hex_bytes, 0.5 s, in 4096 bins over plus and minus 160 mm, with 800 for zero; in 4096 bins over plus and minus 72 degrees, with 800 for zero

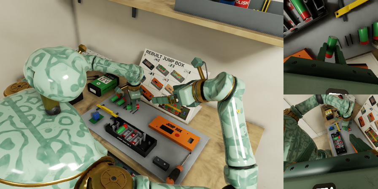R 107 419 552, -64 53 55, 69 9 72, 110. L -10 718 826, 0 100 1, -25 -1 97, 25. Base. Camera 804, 3 61 79, 100 -5 0

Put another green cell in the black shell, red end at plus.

80080080080080080000090D5687F98057FEE03DD9800800800
